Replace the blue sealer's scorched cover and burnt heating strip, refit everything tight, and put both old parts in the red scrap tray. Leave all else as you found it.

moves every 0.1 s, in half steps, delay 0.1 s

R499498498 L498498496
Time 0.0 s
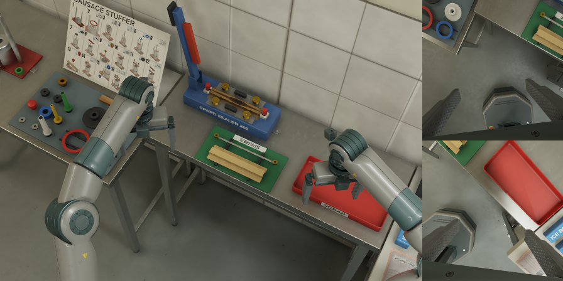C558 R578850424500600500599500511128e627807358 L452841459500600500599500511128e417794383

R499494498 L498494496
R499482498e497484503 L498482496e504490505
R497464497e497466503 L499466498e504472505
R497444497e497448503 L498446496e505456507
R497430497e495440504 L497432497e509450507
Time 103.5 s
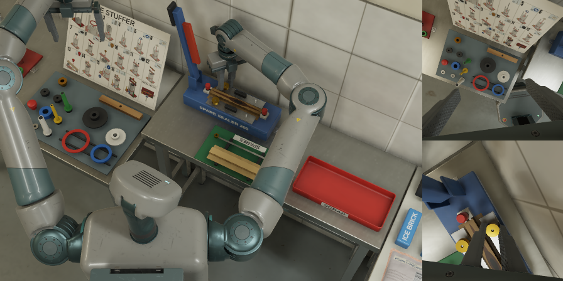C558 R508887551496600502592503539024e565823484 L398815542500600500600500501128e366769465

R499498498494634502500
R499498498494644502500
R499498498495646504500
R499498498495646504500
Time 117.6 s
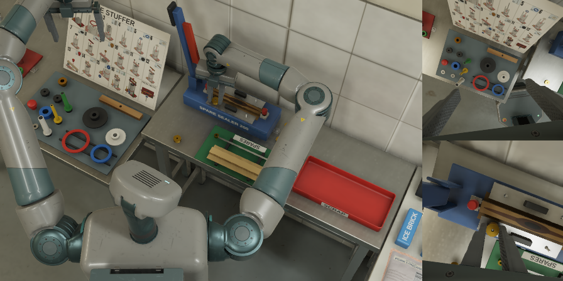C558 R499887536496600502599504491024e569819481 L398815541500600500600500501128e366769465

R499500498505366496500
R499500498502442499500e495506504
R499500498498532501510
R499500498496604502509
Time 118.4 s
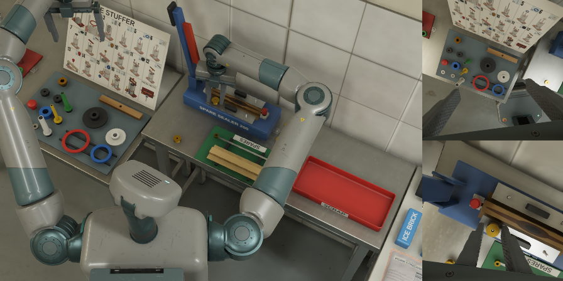C558 R499887536496600502591504459033e568818481 L398815541500600500600500501128e366769465

R499498498495650504500
R499498498495650504500e492484501
R499498498495650504500
R499498498495650504500
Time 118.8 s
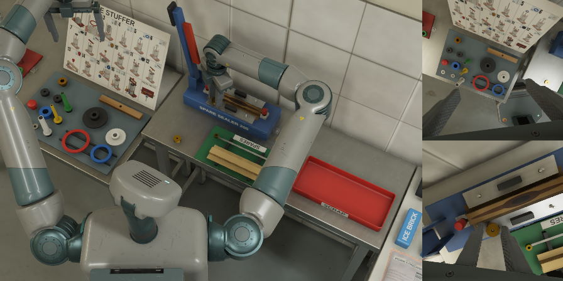C558 R499887536496600503530504405033e568815480 L398815542500600500600500501128e366769465

R499498498493650505500
R499496498493650505500e491480499
R501498497493650503500
R501498497494648502500
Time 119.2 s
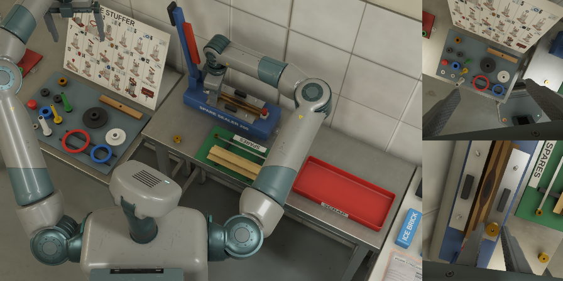C558 R499887536496600502449500414033e567812480 L398815542500600500600500501128e366769465

R499498498494648502500
R499498498495648504500
R499498498495650504500e490476498
R499496498495650504500
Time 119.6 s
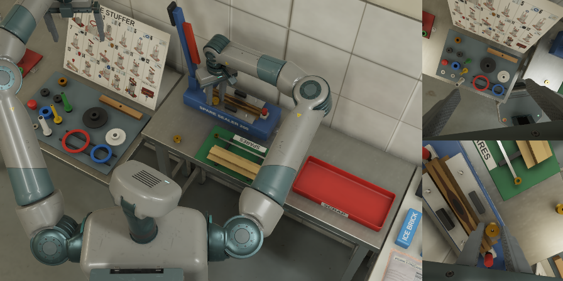C558 R499887536496600502402496479033e567809479 L398815542500600500600500501128e366769465

R501496497494650502500
R499498498494648502500
R499498498494650502500
R499498498495650504500e484474498
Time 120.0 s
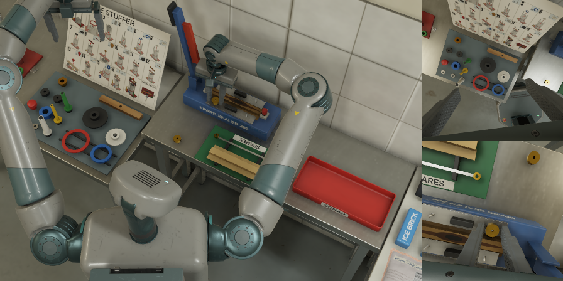C558 R499887536496600502419496558033e565805479 L398815541500600500600500501128e366769465

R501498497495634504500
R501498497498556501500
R501498497502466499483
R499498498503396497500
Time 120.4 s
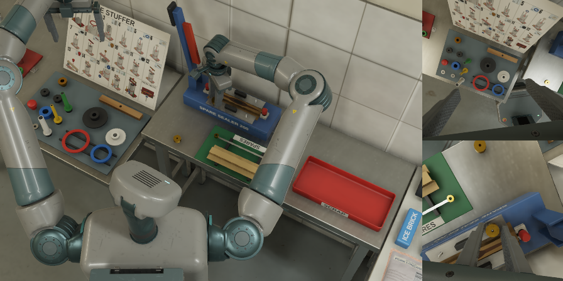C558 R499887536496600502452496587025e564802478 L398815541500600500600500501128e366769465

R499498498505364496500
R499498498506354498500e506528508
R499498498507350497491
R499498498507350497500
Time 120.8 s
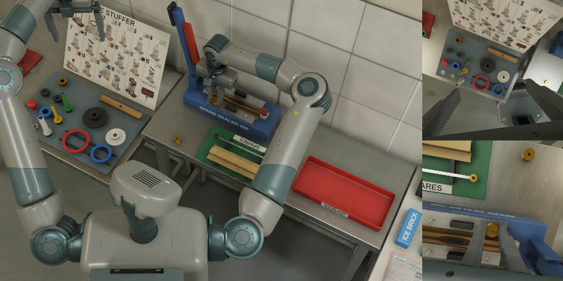C558 R499887536496600502404496528024e566806479 L398815542500600500600500501128e366769465

R499498498507350497500
R499498498506352498500
R499498498506352498500e501528508
R499498498506350498500
